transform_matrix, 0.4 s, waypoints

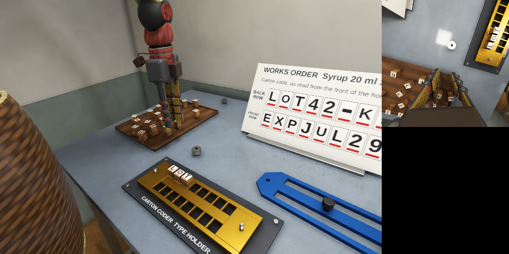R 475 -191 94, -2 -1 -100, -100 10 1, 30. Base. Camera -24 -451 370, 81 33 -49, 32 -94 -9
matrix: -0.095 -0.995 -0.016 0.475 -0.995 0.095 -0.010 -0.191 0.012 0.015 -1.000 0.094; gripper: 0.030
base: 0.000 0.000 0.000

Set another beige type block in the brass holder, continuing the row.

matrix: 0.143 -0.990 -0.005 0.606 -0.990 -0.143 0.002 -0.111 -0.003 0.005 -1.000 0.094
